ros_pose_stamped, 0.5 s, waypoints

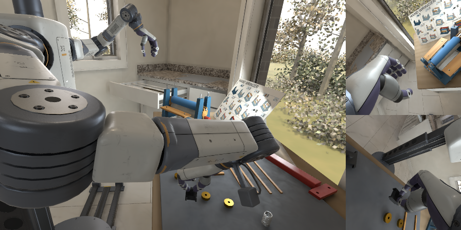R 460 -369 914, 15 36 -92, -92 38 0, 0, tips 15 35 124, 17 55 125, 7 44 64, -10 41 57, -22 41 52. L 471 350 1219, 0 0 -100, -98 -20 0, 42, tips 15 -18 125, 21 -75 125, 4 -76 125, -12 -76 122, -27 -78 109. Base. Camera 292 -714 1258, 28 89 -35, 96 -28 4
right_pose: {position: {x: 0.4603, y: -0.3687, z: 0.9145}, orientation: {x: -0.545, y: 0.815, z: 0.108, w: 0.165}}
right_gripper: {position: 0.0000}
right_thumb: {thumb_x: 0.0149, thumb_y: 0.0347, thumb_z: 0.1236}
right_index: {index_x: 0.0165, index_y: 0.0550, index_z: 0.1247}
right_middle: {middle_x: 0.0065, middle_y: 0.0439, middle_z: 0.0644}
right_ring: {ring_x: -0.0097, ring_y: 0.0413, ring_z: 0.0572}
right_little: {little_x: -0.0215, little_y: 0.0407, little_z: 0.0518}
left_pose: {position: {x: 0.4714, y: 0.3501, z: 1.2193}, orientation: {x: -0.775, y: 0.632, z: 0.002, w: 0.001}}
left_gripper: {position: 0.0421}
left_thumb: {thumb_x: 0.0152, thumb_y: -0.0184, thumb_z: 0.1246}
left_index: {index_x: 0.0211, index_y: -0.0752, index_z: 0.1252}
left_middle: {middle_x: 0.0042, middle_y: -0.0758, middle_z: 0.1253}
left_ring: {ring_x: -0.0124, ring_y: -0.0759, ring_z: 0.1217}
left_little: {little_x: -0.0274, little_y: -0.0780, little_z: 0.1088}
base: {forward: 0.0000, left: 0.0000, turn_left: 0.000}

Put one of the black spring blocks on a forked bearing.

right_pose: {position: {x: 0.4758, y: -0.3406, z: 0.9287}, orientation: {x: -0.541, y: 0.816, z: 0.111, w: 0.170}}
right_thumb: {thumb_x: 0.0159, thumb_y: 0.0428, thumb_z: 0.1210}
right_index: {index_x: 0.0179, index_y: 0.0468, index_z: 0.1218}
right_middle: {middle_x: 0.0065, middle_y: 0.0449, middle_z: 0.0624}
right_ring: {ring_x: -0.0097, ring_y: 0.0419, ring_z: 0.0561}
right_little: {little_x: -0.0212, little_y: 0.0408, little_z: 0.0516}
left_pose: {position: {x: 0.4713, y: 0.3497, z: 1.2195}, orientation: {x: -0.775, y: 0.632, z: 0.000, w: 0.000}}
left_gripper: {position: 0.0423}
left_thumb: {thumb_x: 0.0156, thumb_y: -0.0176, thumb_z: 0.1242}
left_index: {index_x: 0.0208, index_y: -0.0746, index_z: 0.1258}
left_ring: {ring_x: -0.0124, ring_y: -0.0757, ring_z: 0.1217}
base: {forward: 0.0001, left: 0.0005, turn_left: 0.000}
